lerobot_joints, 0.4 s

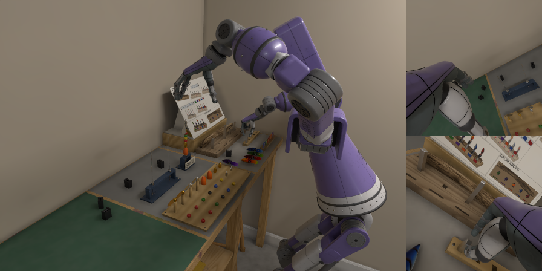R joints 125 105 -115 122 57 -46 37, 391 -439 66, 1 0 -100, 99 -14 1, 11, tips 15 28 125, 15 66 126, 6 44 74, -10 40 66. L joints 23 126 37 101 116 -78 30, 433 299 463, 0 0 -100, -100 0 0, 96, tips 15 12 123, 21 -106 124, 4 -106 125, -13 -107 122. Torso joints 440. Base. Camera 118 1155 711, 30 -88 -38, -94 -33 3
{"right_j1.pos": 125.3, "right_j2.pos": 105.2, "right_j3.pos": -115.4, "right_j4.pos": 122.0, "right_j5.pos": 57.5, "right_j6.pos": -46.4, "right_j7.pos": 37.4, "right_grip.pos": 12, "right_thumb_x.pos": 14.8, "right_thumb_y.pos": 28.4, "right_thumb_z.pos": 124.6, "right_index_x.pos": 14.8, "right_index_y.pos": 65.8, "right_index_z.pos": 125.8, "right_middle_x.pos": 6.3, "right_middle_y.pos": 43.8, "right_middle_z.pos": 74.1, "right_ring_x.pos": -9.8, "right_ring_y.pos": 40.2, "right_ring_z.pos": 66.0, "left_j1.pos": 22.8, "left_j2.pos": 126.0, "left_j3.pos": 36.6, "left_j4.pos": 100.6, "left_j5.pos": 115.7, "left_j6.pos": -77.5, "left_j7.pos": 30.4, "left_grip.pos": 100, "left_thumb_x.pos": 15.0, "left_thumb_y.pos": 12.0, "left_thumb_z.pos": 123.1, "left_index_x.pos": 21.1, "left_index_y.pos": -105.7, "left_index_z.pos": 124.2, "left_middle_x.pos": 4.0, "left_middle_y.pos": -106.2, "left_middle_z.pos": 125.3, "left_ring_x.pos": -12.6, "left_ring_y.pos": -106.9, "left_ring_z.pos": 121.5, "t1.pos": 440.4, "forward.pos": 0.0, "left.pos": 0.0, "turn_left.pos": 0.0}

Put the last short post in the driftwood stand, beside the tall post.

{"right_j1.pos": 123.8, "right_j2.pos": 104.3, "right_j3.pos": -117.8, "right_j4.pos": 121.1, "right_j5.pos": 54.6, "right_j6.pos": -43.4, "right_j7.pos": 39.6, "right_grip.pos": 11, "right_thumb_x.pos": 15.0, "right_thumb_y.pos": 28.6, "right_thumb_z.pos": 124.7, "right_index_x.pos": 14.7, "right_index_y.pos": 65.5, "right_index_z.pos": 125.7, "right_middle_x.pos": 6.4, "right_middle_y.pos": 43.4, "right_middle_z.pos": 73.8, "right_ring_x.pos": -9.8, "right_ring_y.pos": 40.2, "right_ring_z.pos": 66.1, "left_j1.pos": 22.8, "left_j2.pos": 126.0, "left_j3.pos": 36.6, "left_j4.pos": 100.6, "left_j5.pos": 115.7, "left_j6.pos": -77.5, "left_j7.pos": 30.4, "left_grip.pos": 100, "left_thumb_x.pos": 15.0, "left_thumb_y.pos": 12.0, "left_thumb_z.pos": 123.1, "left_index_x.pos": 21.1, "left_index_y.pos": -105.7, "left_index_z.pos": 124.2, "left_middle_x.pos": 4.0, "left_middle_y.pos": -106.2, "left_middle_z.pos": 125.3, "left_ring_x.pos": -12.6, "left_ring_y.pos": -106.9, "left_ring_z.pos": 121.5, "t1.pos": 440.4, "forward.pos": 0.0, "left.pos": 0.1, "turn_left.pos": 0.0}
